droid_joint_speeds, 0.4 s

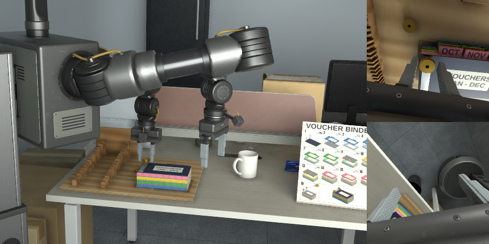R joints 113 49 -119 125 -72 5 56, 432 -331 994, 0 0 -100, -96 -29 0, 110. L joints 84 11 -107 81 -71 -3 11, 539 106 847, 0 0 -100, 51 -86 0, 36. Torso joints 774. Base. Camera -626 -1258 1489, 68 68 -27, 71 -70 3

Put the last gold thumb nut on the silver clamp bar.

[-0.01, 0.00, 0.00, 0.00, 0.00, -0.01, -0.01, 0.00, -0.01, -0.01, 0.00, -0.02, -0.01, 0.00, 1.94, 0.67, 0.002, 0.000, 0.000, 0.000]
